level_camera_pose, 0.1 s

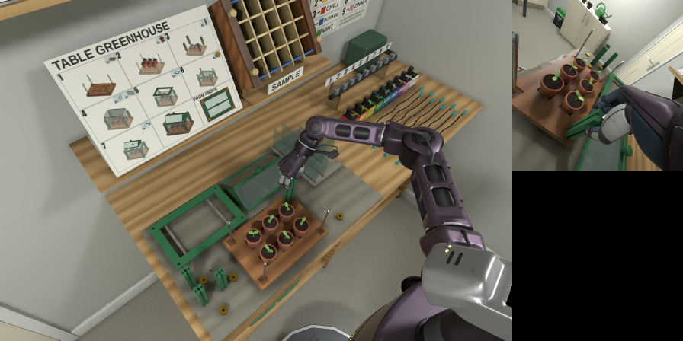R 121 791 551, 0 100 -1, -77 0 -64, 17, tips 13 24 104, 20 53 105, 5 53 105, -9 36 47, -18 35 43. Base. Camera 926, 1 80 60, 100 -2 0
R530698388500600499423500436017t500500500i500500500m500500500r500500500l500500500 B500500500

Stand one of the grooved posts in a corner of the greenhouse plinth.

R530698388500600499423500436003t501504500i500498500m500498499r500499500
